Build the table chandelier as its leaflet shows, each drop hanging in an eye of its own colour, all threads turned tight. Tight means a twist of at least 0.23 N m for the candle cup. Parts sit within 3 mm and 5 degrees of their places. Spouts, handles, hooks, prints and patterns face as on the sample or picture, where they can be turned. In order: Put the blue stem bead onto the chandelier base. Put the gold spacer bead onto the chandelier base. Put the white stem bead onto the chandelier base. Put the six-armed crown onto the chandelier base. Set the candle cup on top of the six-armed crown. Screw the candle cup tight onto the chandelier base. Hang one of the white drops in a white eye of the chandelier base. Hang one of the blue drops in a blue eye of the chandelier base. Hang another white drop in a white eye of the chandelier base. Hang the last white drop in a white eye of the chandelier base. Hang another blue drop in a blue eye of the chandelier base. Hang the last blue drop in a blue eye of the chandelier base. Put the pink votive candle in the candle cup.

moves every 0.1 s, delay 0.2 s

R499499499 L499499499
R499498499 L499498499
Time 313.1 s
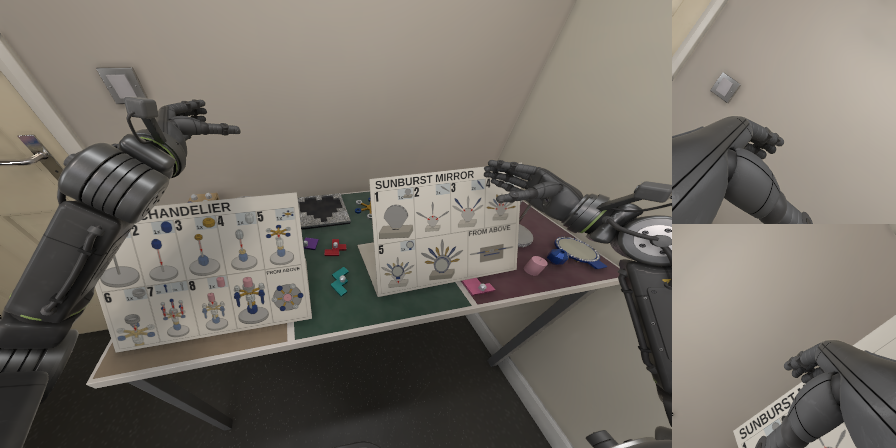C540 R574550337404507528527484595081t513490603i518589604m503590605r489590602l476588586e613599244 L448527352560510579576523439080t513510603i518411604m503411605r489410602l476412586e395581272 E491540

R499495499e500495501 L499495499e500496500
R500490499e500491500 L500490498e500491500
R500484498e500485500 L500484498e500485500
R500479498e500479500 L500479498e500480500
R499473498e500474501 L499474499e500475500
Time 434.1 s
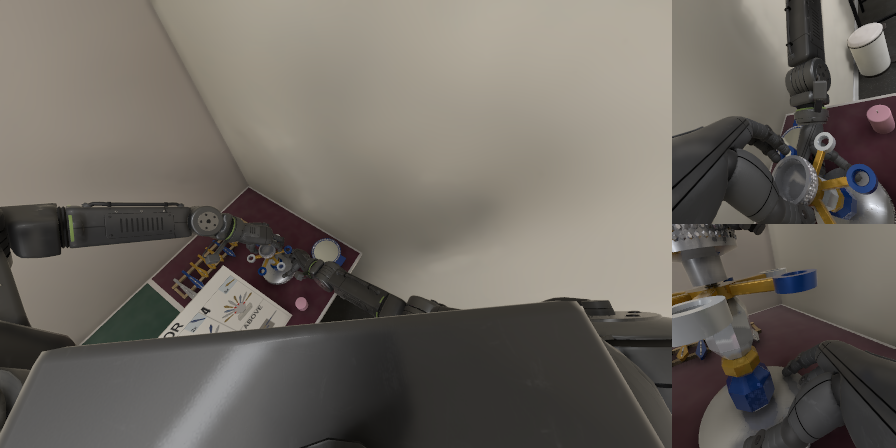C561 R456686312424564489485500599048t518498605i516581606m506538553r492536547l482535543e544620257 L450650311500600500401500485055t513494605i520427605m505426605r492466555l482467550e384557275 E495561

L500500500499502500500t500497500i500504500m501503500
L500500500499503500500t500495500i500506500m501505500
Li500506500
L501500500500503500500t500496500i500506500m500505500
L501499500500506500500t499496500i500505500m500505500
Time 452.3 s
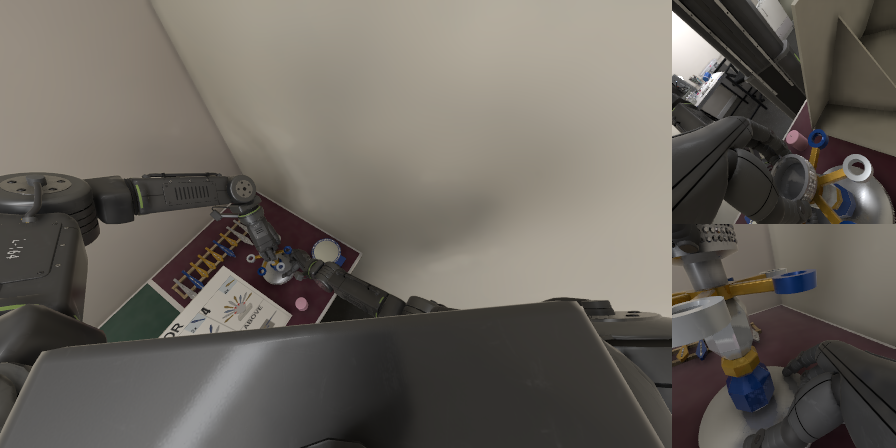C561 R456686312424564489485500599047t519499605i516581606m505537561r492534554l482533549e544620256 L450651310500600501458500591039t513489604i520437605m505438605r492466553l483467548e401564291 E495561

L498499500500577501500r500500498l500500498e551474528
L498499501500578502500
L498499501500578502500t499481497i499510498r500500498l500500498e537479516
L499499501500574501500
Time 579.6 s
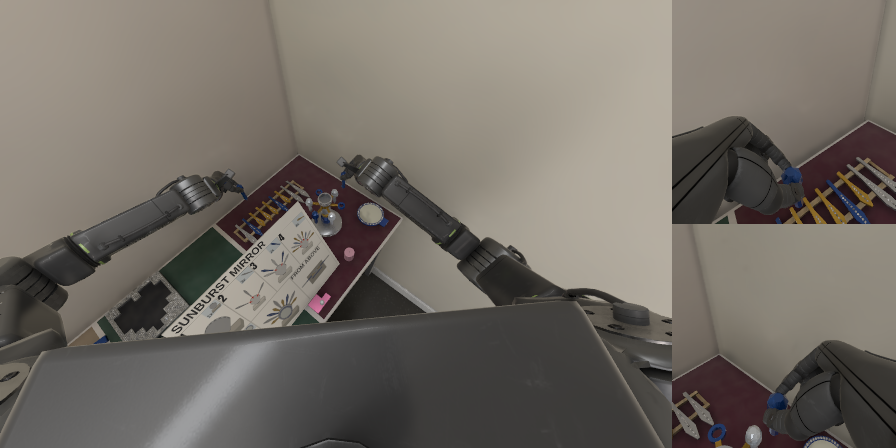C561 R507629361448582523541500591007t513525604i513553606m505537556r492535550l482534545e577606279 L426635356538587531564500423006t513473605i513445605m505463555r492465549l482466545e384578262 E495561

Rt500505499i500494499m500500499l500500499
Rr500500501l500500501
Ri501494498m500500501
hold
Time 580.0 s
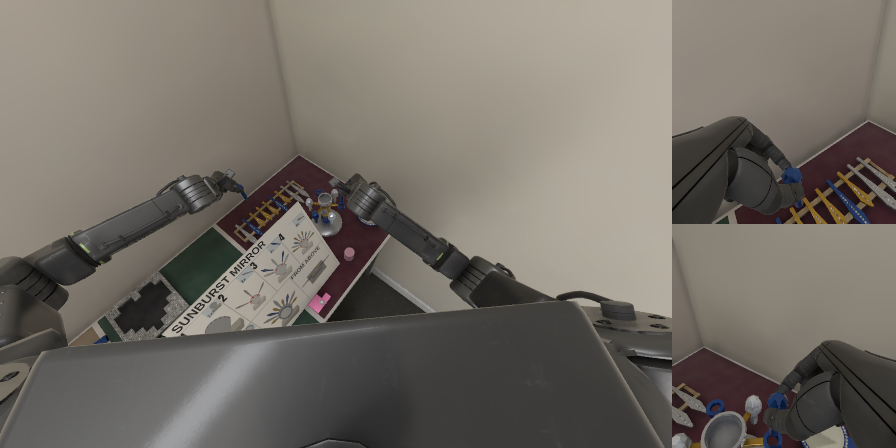C561 R506637355451582529552500586007t513525604i513553606m506538554r492535548l482534544e574611273 L426635356538587531564500423006t513473605i513445605m505463555r492465549l482466545e384578262 E495561

hold
hold
Lt499496499i501506499m500500501r500500501
R502499499
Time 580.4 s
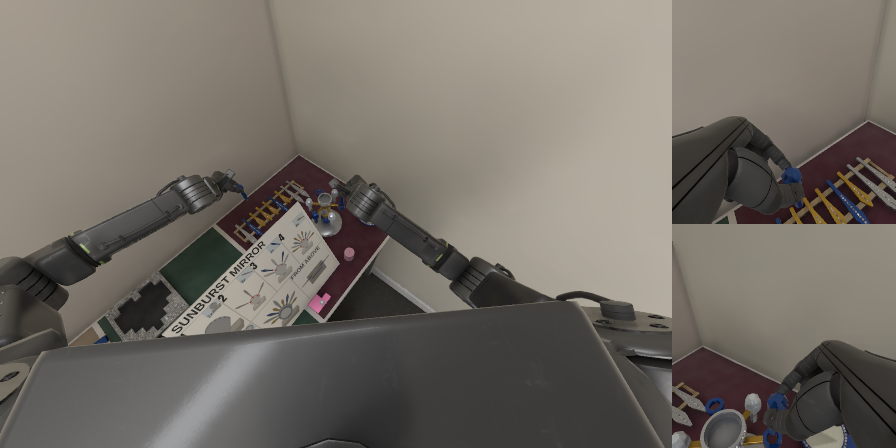C561 R506637354451582529552500585008t513525605i513553605m506537555r492535550l482534545e574611273 L426635356538587531564500423006t513473605i513445605m505463555r492465549l482466545e384578262 E495561

R503499500
hold
hold
hold
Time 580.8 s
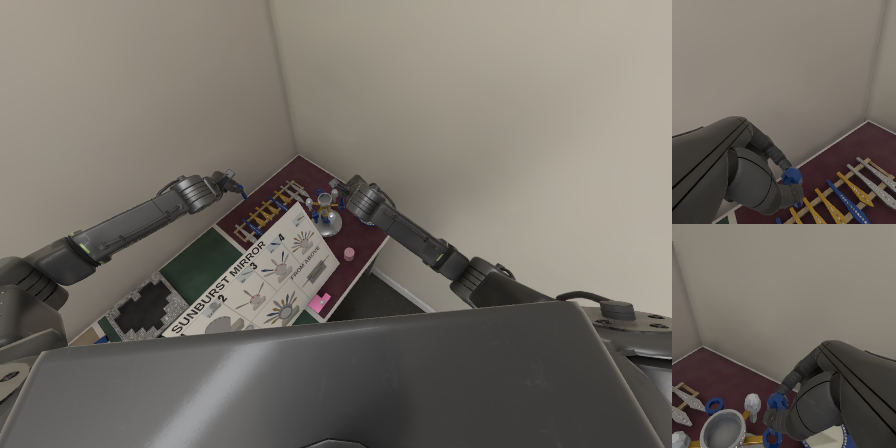C561 R506637354451582529552500586008t513525605i513553605m506537555r492535550l482534545e574611273 L426635356538587531564500423006t512474605i513445605m505463556r492465550l482466545e384578262 E495561

hold
R499504499
R497508499
R497514498501500499500
R498517498
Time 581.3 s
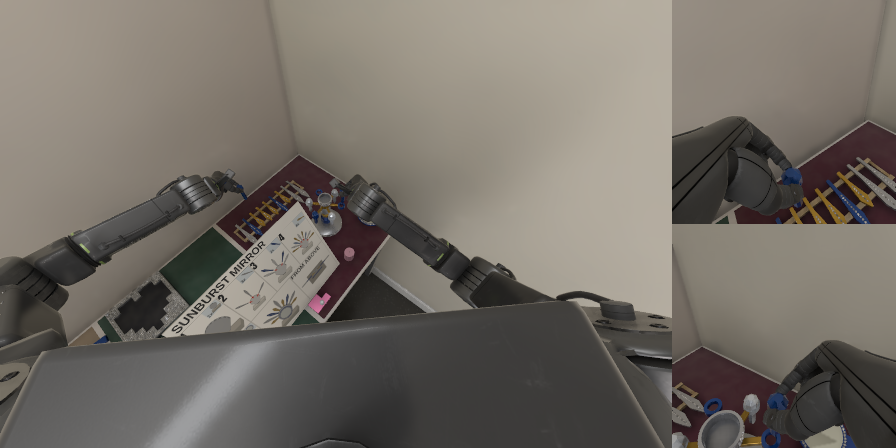C561 R507638355451582529552500586008t513525605i513553605m506537555r492535550l482534545e574611273 L426635356538587531564500423007t512474605i513445605m505463556r492465550l482466545e384578262 E495561

R500522499
R501525499500500500500 Lt501495499
R501529499
R501531499
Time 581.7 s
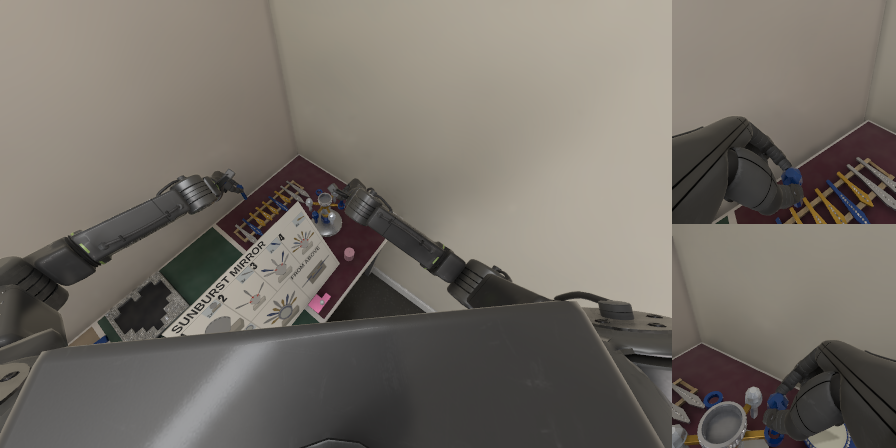C561 R506642355452582530552499586008t513525605i513553605m506537555r492535550l482534545e573612272 L426635356538587531564500423007t512474605i513445605m505463556r492465550l482466545e384578262 E495561

R501528499
R501522499e496502499
R501513499
hold
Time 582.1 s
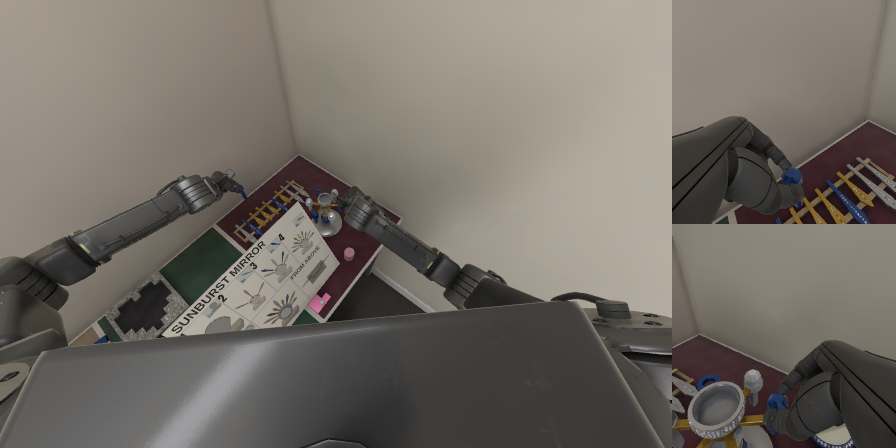C561 R506652355452582530552500586008t513525605i513553605m506537555r492535550l482534545e571614270 L426635356538587531564500423007t513474605i513446605m505463556r492465550l482466545e384578262 E495561

hold
hold
hold
Rt500503499i500498499 L509499498500502500500
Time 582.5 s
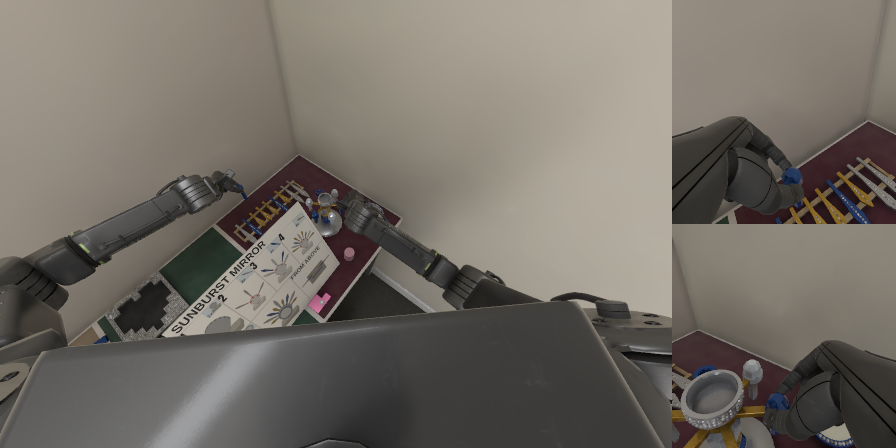C561 R506655355452582530552500586008t513525605i513553605m506537555r492535550l482534545e571614270 L426635356538587531564500423007t513474605i513446605m505463556r492465550l482466545e384578262 E495561

R500499499t499500500i500500501 L520498498500504500500
Rt500499500i500501500 L537493500500509500500
R501497499t500498500i500501500 L552487503500514500500
R501492499t500497500i500502499 L562480509500519500500
R502487497t500497500i500503500 L568477514500522500500e520498533
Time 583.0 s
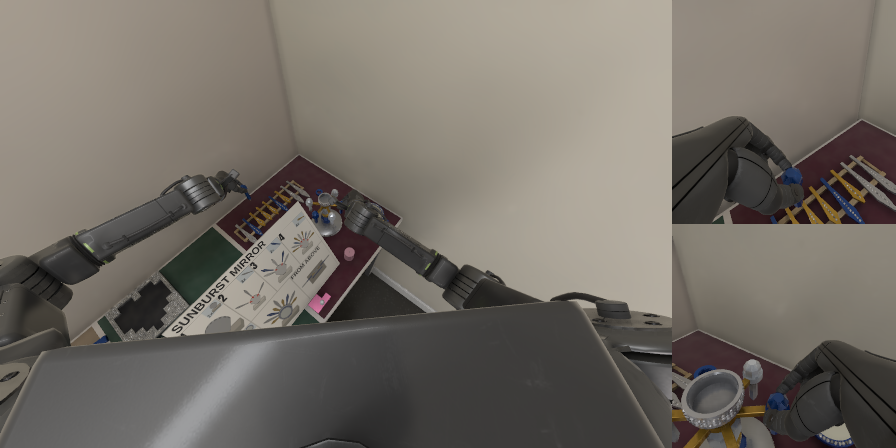C561 R506655355452582530552500585009t513524605i513554606m506537555r492535550l482534545e571614270 L430634356539587529561500421007t513474605i513445605m505463556r492465550l482466545e386579263 E495561

R506484487t500492500i500508500m500499502r500500502l500500501 L570477519500525500500t502495498i500505498e525495539
R512486474t500488500i500513500m500499504r500498503l500499503 L571481522500526500500e530495542
R519496460t500487500i500513500m500500505 L573490523500527500500e536497543
R523508450m500500505r500498503l500499503 L572500523501527500500t501493499i501506499r500500499e542500542
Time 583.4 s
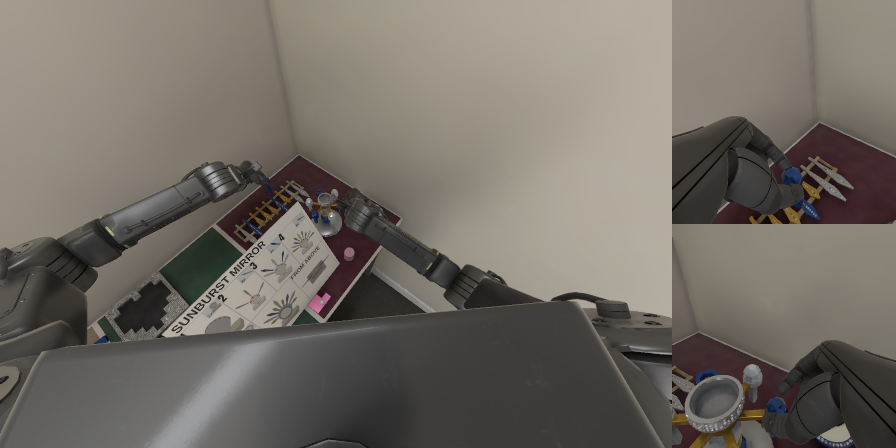C561 R506653354452582530552500585013t513521605i513557605m506537555r492535550l482534545e572613270 L447629358543587522546500411007t513474605i513446605m505463556r492465550l482466545e391579272 E495561

R526518445500500501500r500500502l501499502 L569514521501525500500t500492498i501507498m500499499l500500499e546503539
R526525443r500500502l500500501 L561524518501523500500t500491498i501509498m500499498r500499498
R525529443l501500501 L547529512501518500500t500491497i501510497
R522533445r500500501e523496458 L532526508501513500500t500489497i502511497m500500498r500499498l500499499
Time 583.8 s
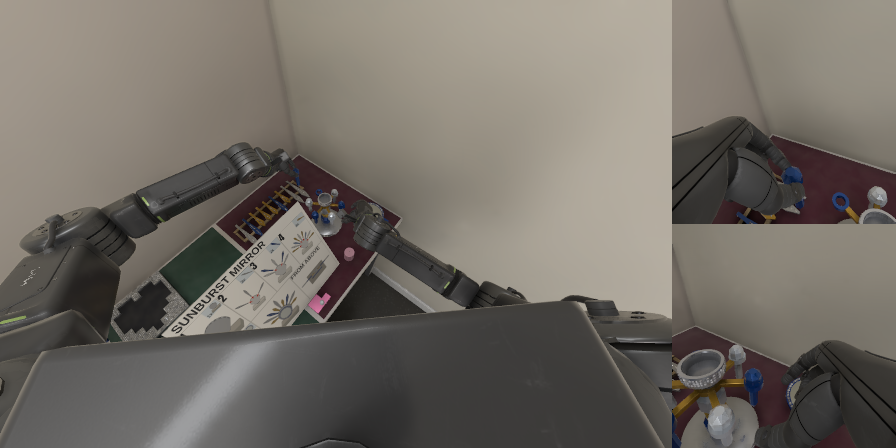C561 R511652343452582530552500585033t513508605i513570606m506537561r492533553l482533548e580614259 L469627365548588508519499402006t514474604i513445605m505463556r492465550l482466545e403579285 E495561

R517536450e515496463 L517519503
R511538457e507498470
R504535470 Lt500491497i501509497l500500499
R498529483 Lt500495499i500506499
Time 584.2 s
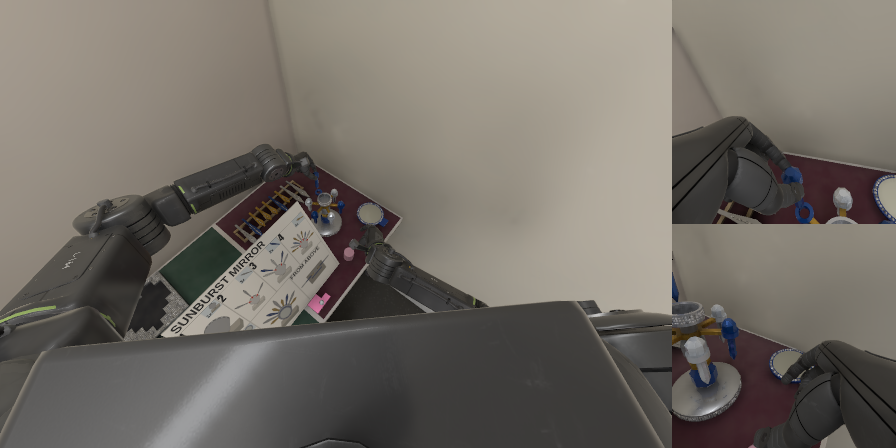C561 R519663324451582530552500585034t513507605i513571606m506537562r492533555l482533550e587613246 L484636369548588499499500400006t514473604i513446605m505463553r492464547l482465543e413580291 E495561

R496519493 Lt500497499i500504499m500500501r500500501l500501501
Lt500496499m500500502r500501502
Ll501501502
Lm500500502
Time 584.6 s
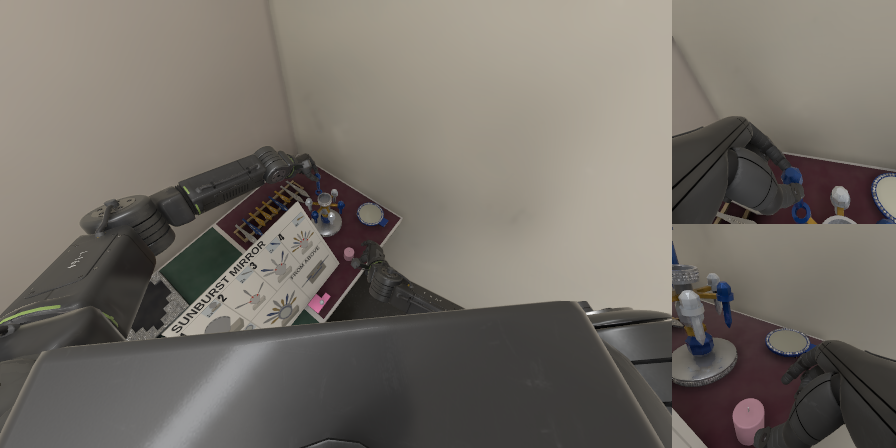C561 R519672317451582530552500585034t513507605i513571606m506537562r492533555l482533550e586614241 L485637369548588499498500400007t513474605i513445605m505463553r492464547l482465543e414581291 E495561

hold
hold
hold
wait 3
L500504498500500499500
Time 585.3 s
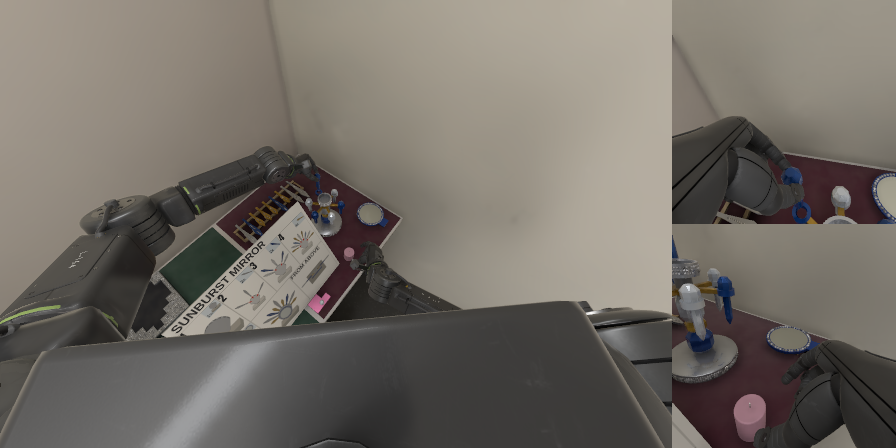C561 R519674317451582530552500585034t513507605i513571606m506537562r492533555l482533550e586615240 L485637369548588499498500400007t513474605i513445605m505463556r492465549l482466545e414581291 E495561

L500509497501500498500
L500515497
L500518498
L500522498500500499500
L500525498
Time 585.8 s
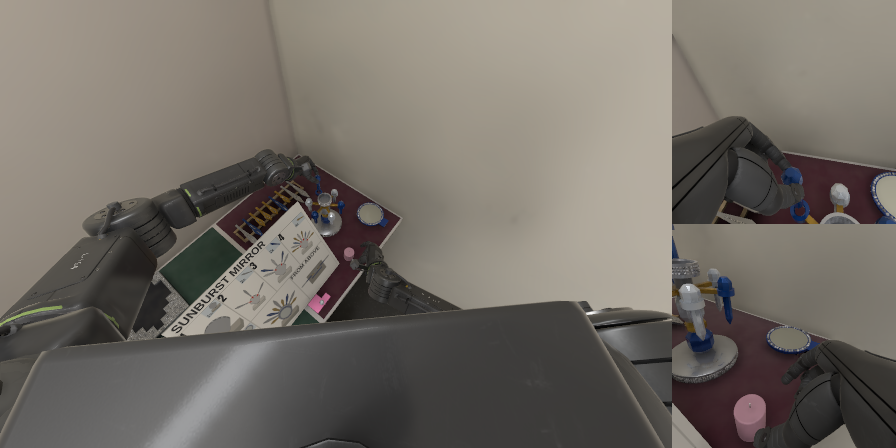C561 R519674317451582530552500585034t513507605i513571606m506537562r492533555l482533550e586615240 L485639369550587499498500400007t513474605i513445605m505463556r492465549l482466545e415582291 E495561

L500529498
L500531499
L500528499
L500522499
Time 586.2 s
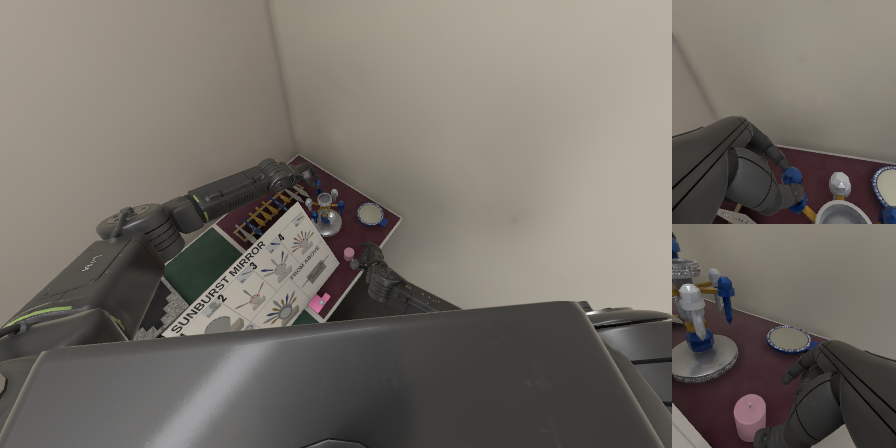C561 R519674317451582530552500585034t513507605i513571606m506537562r492533555l482533550e586615240 L485646369550586499498500400007t513474605i513445605m505463556r492465549l482466545e417586290 E495561

hold
R499499499 L500507498
hold
hold
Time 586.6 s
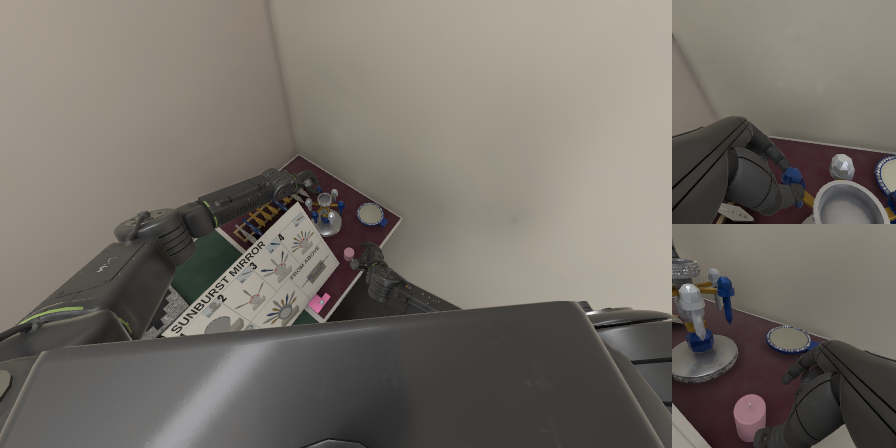C561 R519674317451582530552500585034t513507605i513571606m506537562r492533555l482533550e586615240 L485655369550586499498500400007t513474605i513445605m505463556r492465549l482466545e421588290 E495561

hold
hold
hold
R497505501 L500499499t500497499i501504499r500500501
R494511503 L500498499t500499500i500501500r500500501
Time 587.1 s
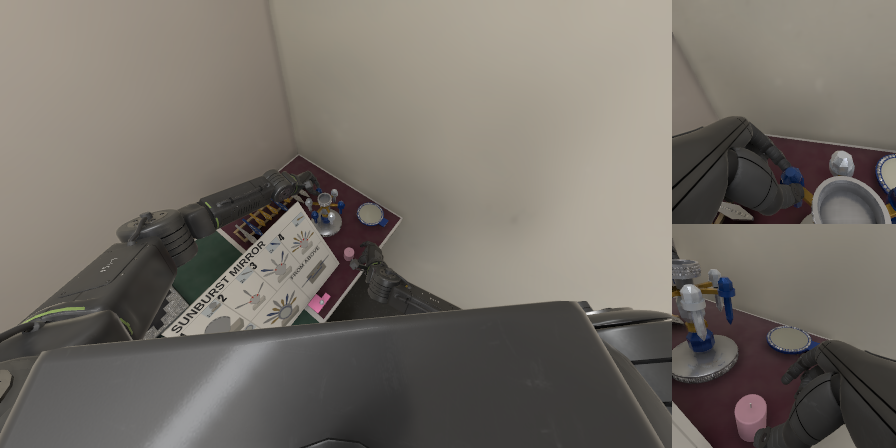C561 R519673317451582530552500585034t513507605i513571606m506537562r492533555l482533550e585615240 L485656369550586499498500400007t513474604i513445605m505463556r492465549l482466545e421589290 E495561

R491516505 Lt500501500i500499500r500500499
R489519506 L500497499t500501500i500498500r500500499
R488519506 L500491499t500502500i500498500
R489518506 L499482498t500503500i500497500
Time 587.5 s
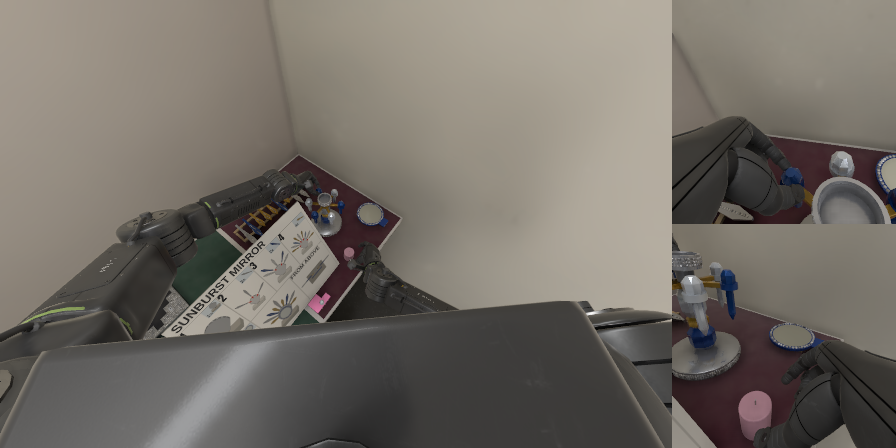C561 R517677318451582530552500585034t513507605i513571606m506537562r492533555l482533550e583616241 L485655369550586499498500400009t513475605i513444605m505463556r492465549l482466545e421589290 E495561

R490516505 L496466496500498500500t500507500i500495500m500500501r500500501l500500501e480489498
R491513504 L492452492500495499500t500507500m500500502r500500503l500501503e471486494
R494509502 L485441488500492498500m500500504e462485488
L479435484500489497500m500500505r500500503l500501503e459483485
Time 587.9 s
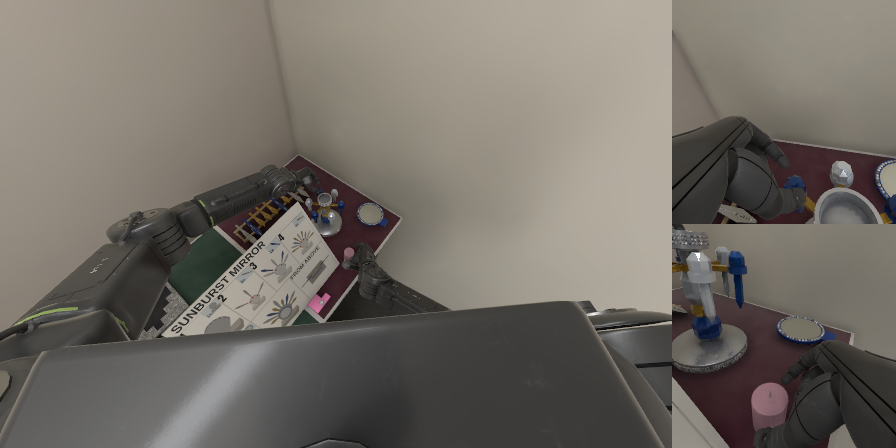C561 R514683320451582530552500585034t513507605i513571606m506537562r492533555l482533550e577618242 L484649368550586500499500400015t513479605i513440605m505463556r492465550l482466545e419587289 E495561

L474433480501488497500m500501504l500500502
L470433477501487497500r500500502
L466436474500487497500m500500501l500500501
L464438473500487497500l500500501
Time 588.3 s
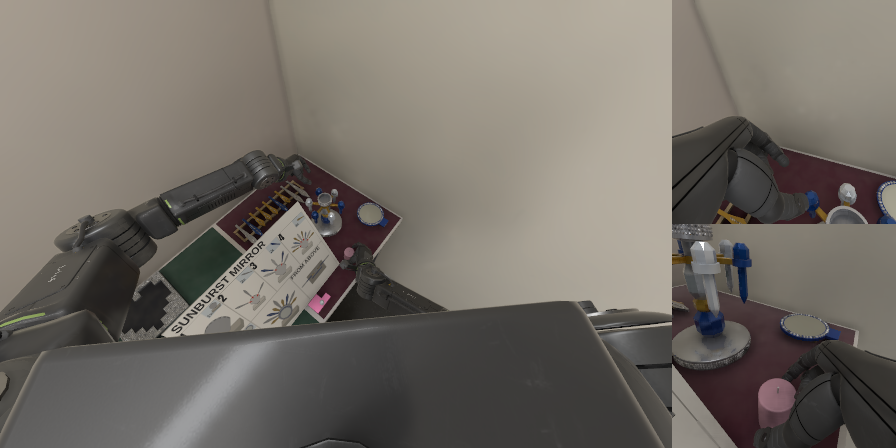C561 R513684321451582530552500585034t513507605i513571606m506537562r492533555l482533550e575619243 L478630364552585506510501401019t513483605i513438605m505463561r492465553l482467549e407583285 E495561

L461441471500487497500m500500501r500501501
L460443470500487497500e462473472
L460446470500488497500e465472471
L462450472500489498500r500500501e469472472
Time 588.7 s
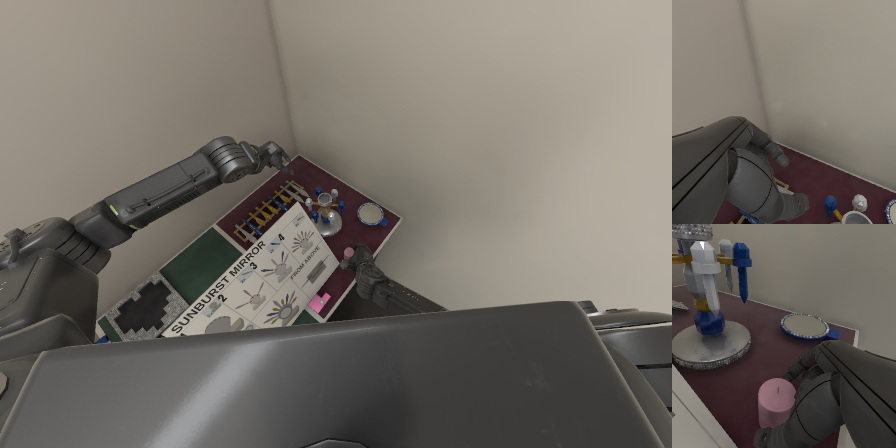C561 R513684321451582530552500585034t513507605i513571606m506537562r492533555l482533550e575619243 L467611357553583514524501403019t513483605i513438605m505464562r492466554l482467550e394577278 E495561

L469458476500492498500e476475476
L477468482500494499500
L487480489
hold
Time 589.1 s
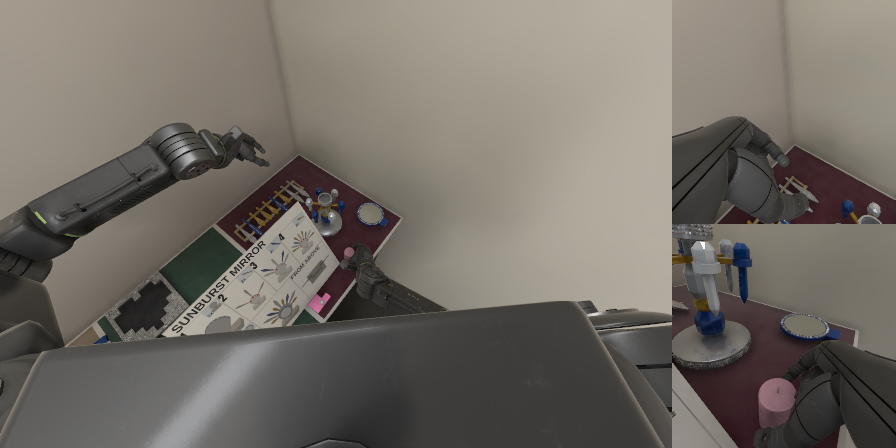C561 R513684321451582530552500585034t513507605i513571606m506537562r492533555l482533550e575619244 L455596349553582521535501406019t513483605i513438605m505464563r492466555l482467550e384568269 E495561

hold
hold
hold
L501499498
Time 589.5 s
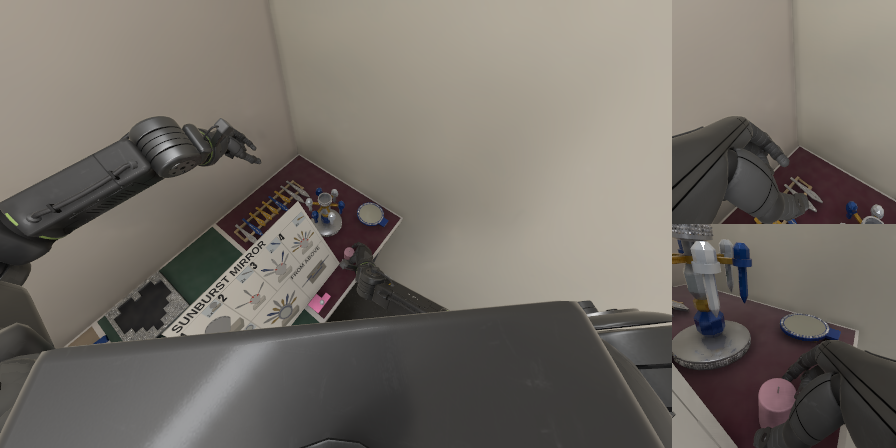C561 R513684321451582530552500585034t513507605i513571606m506537562r492533555l482533550e575619243 L453592348553582522537500407019t513483605i513438605m505464563r492466555l482467550e381565266 E495561

hold
hold
R502500499
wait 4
Rt500504500i500495500
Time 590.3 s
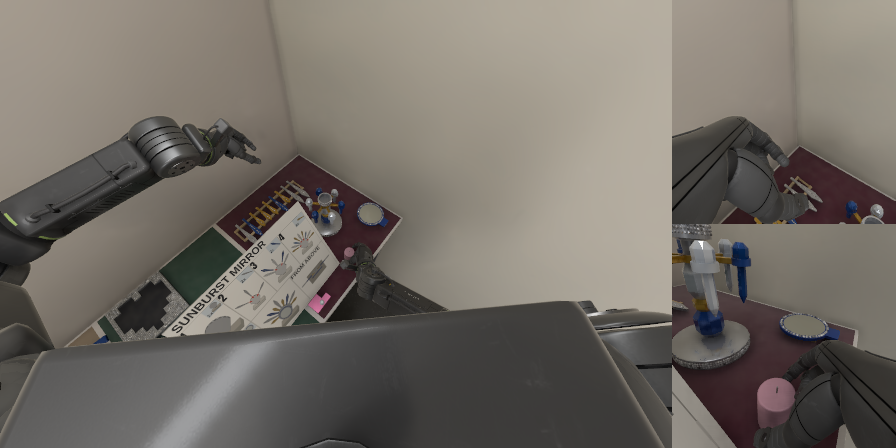C561 R513684321451582530552500585034t513507605i513571606m506537562r492533555l482533550e575619243 L453592348553582522537500407019t513483605i513438605m505464563r492466555l482467550e381565266 E495561

hold
Rt500505500
Rt500504500i500495500
Rt500504500i500495500
Rt500504500i500495500
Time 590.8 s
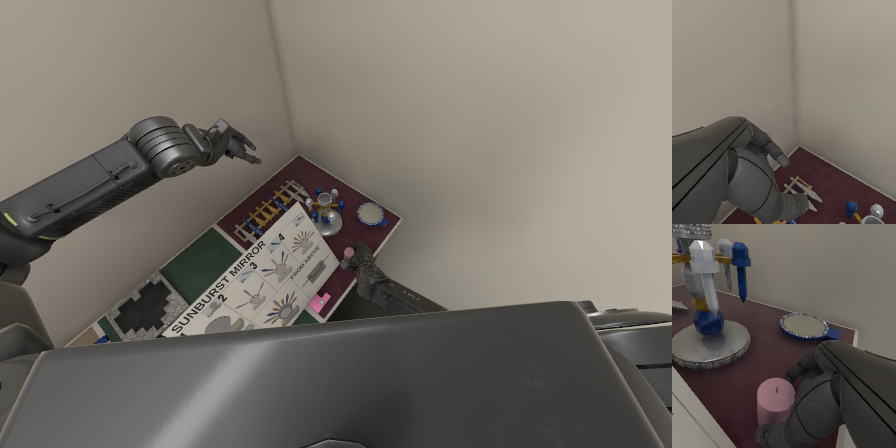C561 R513685321451582530552500585028t513511605i513566606m506537562r492533555l482533550e575619243 L453592348553582522537500407019t513483605i513438605m505464563r492466555l482467550e381565266 E495561

Rt500504500i500494500
Rt500504500i500494500
Rt500501500i500498500
Rt500507499i501493499
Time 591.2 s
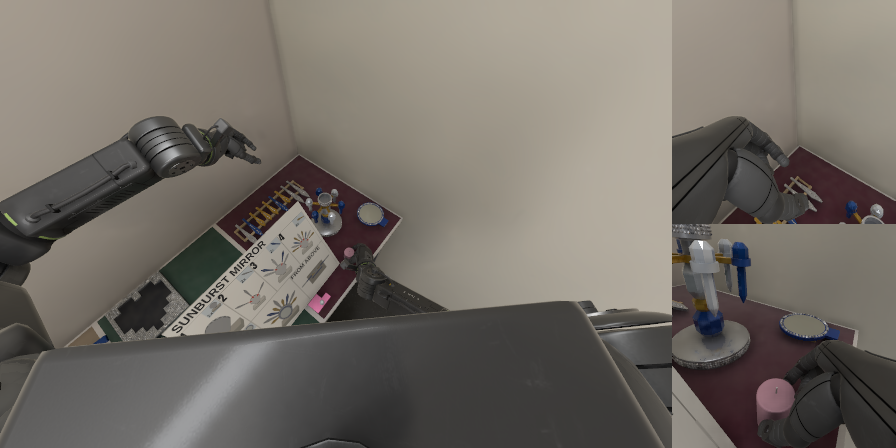C561 R513684321451582530552500585021t513515605i513561606m506537562r492533555l482533550e575619243 L453592348553582522537500407019t513483605i513438605m505464563r492466555l482467550e381565266 E495561

Rt500513497i501488496m500500497r500500498l500500498
Rt501516497i502485496
R500495500r500500497
R501487500t501517496i502484496m500500497l501500498e507497503
R501474504501499500500r500500498e513495505
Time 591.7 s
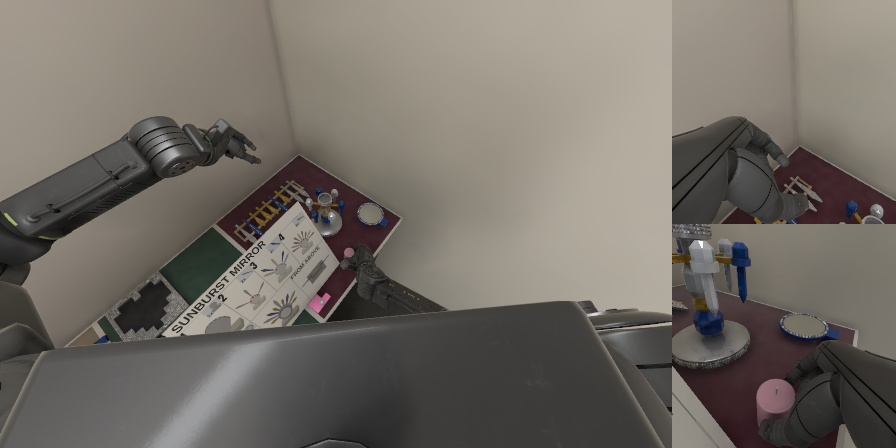C561 R513685321451582530552500585019t513516604i513559605m506537560r492533554l482533548e575619243 L453592348553582522537500407019t513483605i513438605m505464563r492466555l482467550e381565266 E495561

R502460510502498499500m500500497r500500498l501500498e518493509
R502448518503498499500e519492515
R502441525504497498500m500500497r500500498l500500498
R499437532504497498500
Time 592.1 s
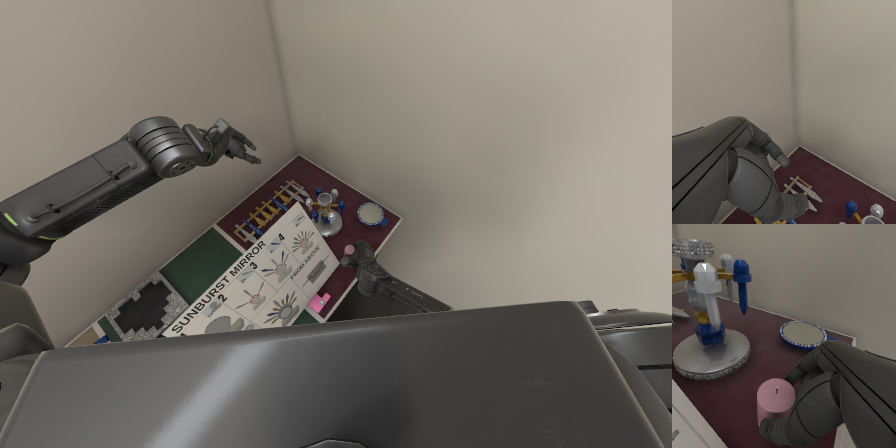C561 R513678322451582530552499586019t513517604i513559605m506537557r492533551l483533546e578618245 L453592348553582522537500407019t513483605i513438605m505464563r492466555l482467550e381565266 E495561

R496437536504496498500
R492438540503496499500m500501499r500501498l500501499e501491538
R487440542e495491543
R481443543499497501500
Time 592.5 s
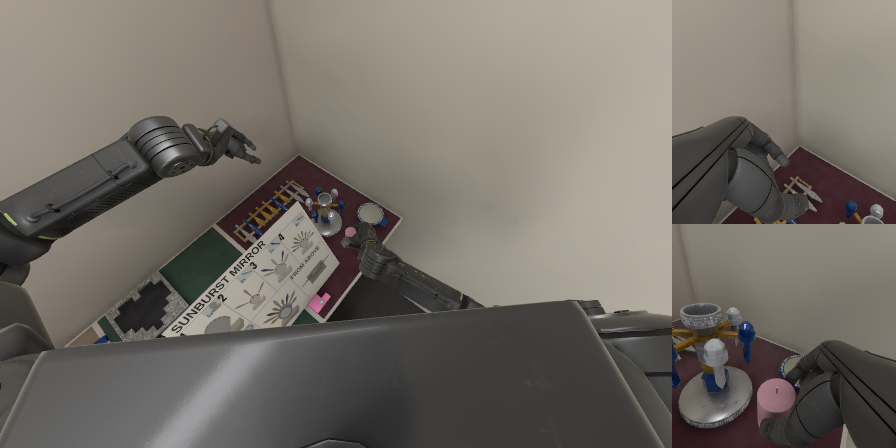C561 R513662330452582531549495587019t513517604i512559605m506537554r492533550l483533545e583615251 L453592348553582522537500407019t513483605i513438605m505464563r492466555l482467550e381565266 E495561

R473447544497497502500
R465457542496498502500t501516497m500500499r499501499l500501499
R457469538496498502500
R457484529497499502500
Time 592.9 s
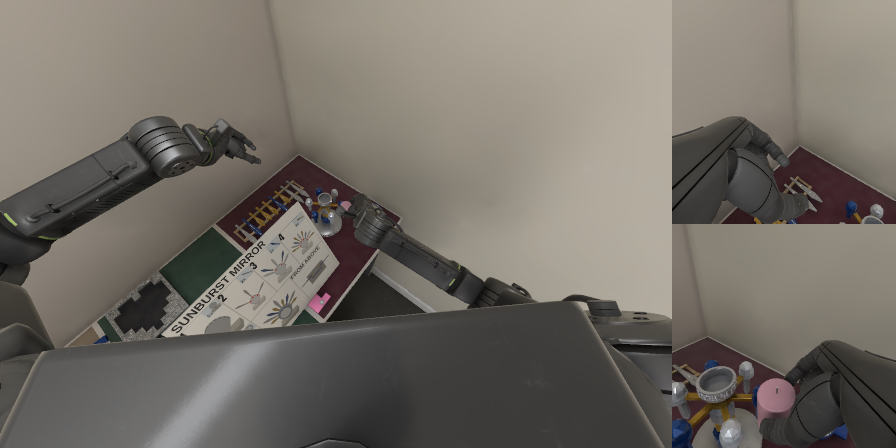C561 R508642345451582530546495589019t513517604i512559605m506538553r492534548l482534544e580612265 L453592347553582522537500407019t513483605i513438605m505464563r492466555l482467550e381565266 E495561

R465499518498499502500
R477507509e478498512
hold
hold
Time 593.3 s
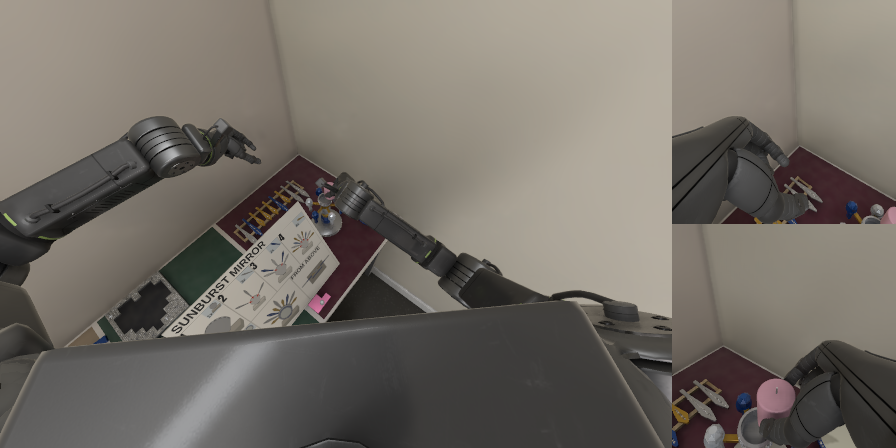C561 R497635354449582526545499589019t513516605i512559605m506538552r491535547l482535543e567611276 L453592347553582521537500407019t513483605i513438605m505464563r492466555l482467550e381565266 E495561

hold
hold
hold
R500504499
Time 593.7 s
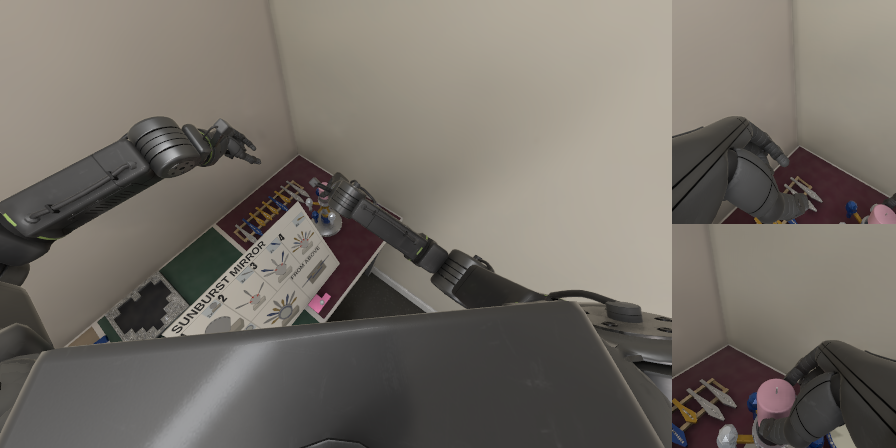C561 R493637356448582526544500590019t513516605i512559605m506538552r491535547l482535543e565611277 L453592347553582522537500407019t513483605i513438605m505464563r492466555l482467550e381565266 E495561

R500508499
R500511499
R501511499
R501511499
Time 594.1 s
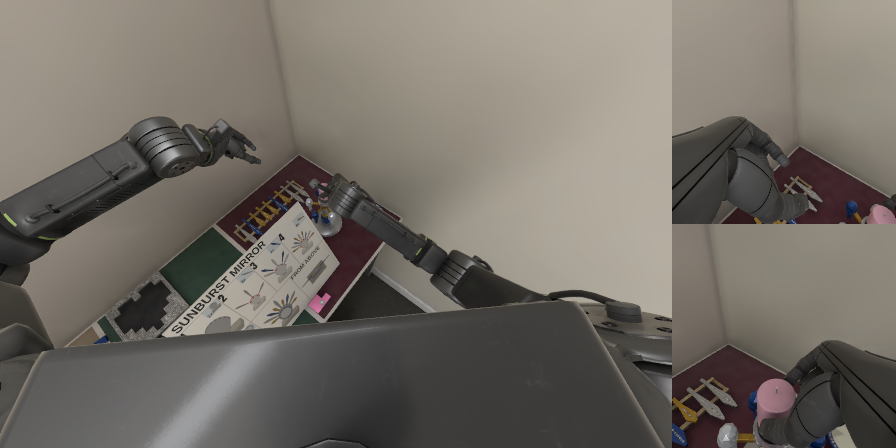C561 R492639356448582526544500590019t513516605i512559605m506538552r491535547l482535543e565611277 L453592347553582521537500407019t513483605i513438605m505464563r492466555l482467550e381565266 E495561

R501511499
R501512499
R501511499
R501508499
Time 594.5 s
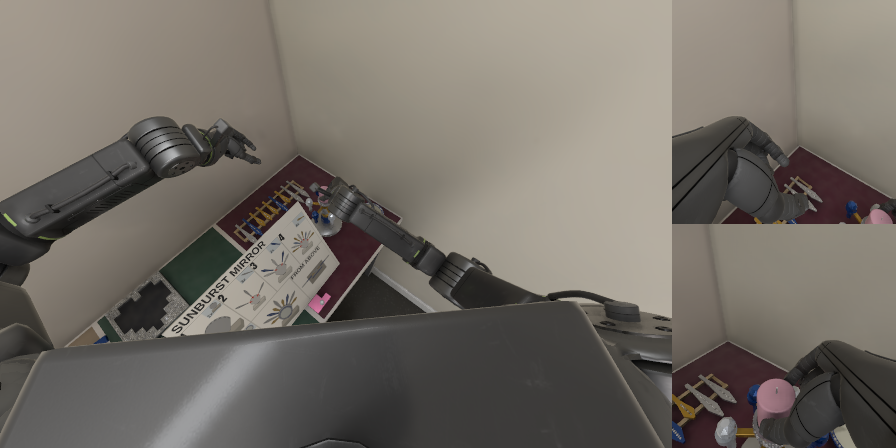C561 R492643356448582526544500590019t513516605i512559605m506538552r491535547l482535543e564612276 L453592347553582522537500407019t513483605i513438605m505464563r492466555l482467550e381565266 E495561

hold
R501501499
hold
hold
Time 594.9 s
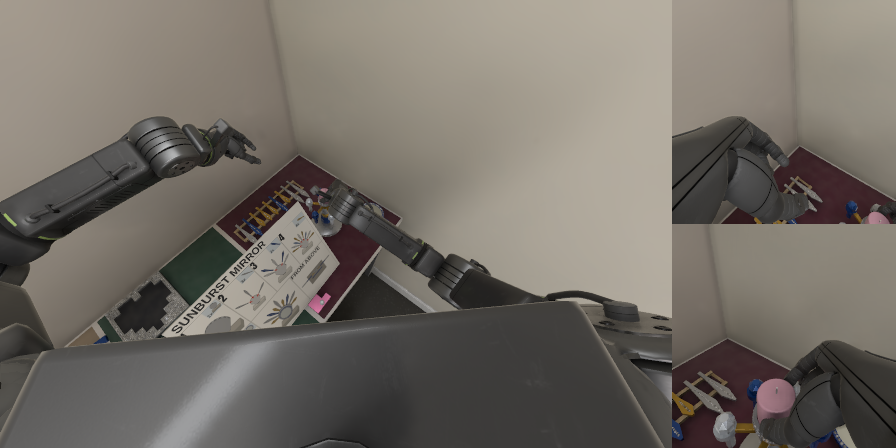C561 R492645356448582526544500590019t513516605i512559605m506538552r491535547l482535543e564612275 L453592347553582522537500407019t513483605i513438605m505464563r492466555l482467550e381565266 E495561

Rt501508499i501492499r500501500
R501499499t499500500i500499500r500500499
Rt500499500i500501500r500499500
R502498499t500498500i500501500r500499500
R505492497t500498500i500502500
R511485494t500498500i500503500r500501500
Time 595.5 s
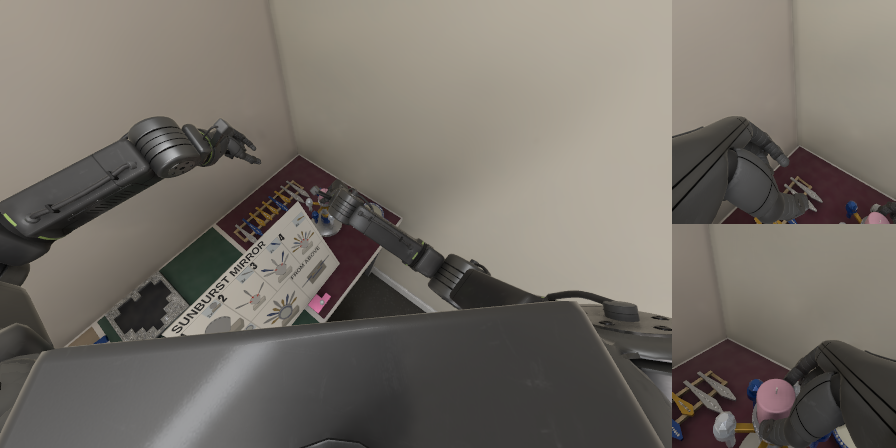C561 R492645356448582526544500590022t512515605i512561606m506538552r492535547l482535543e564612275 L453592347553582522537500407019t513483605i513438605m505464563r492466555l482467550e381565266 E495561

R519473490t500493500i500509500m500499504r500500503l500500502
R527463486t500495500m500499505r500499503l500499503e530493499
R534456483m500500505r500499506l500498505
R537454481m500500505
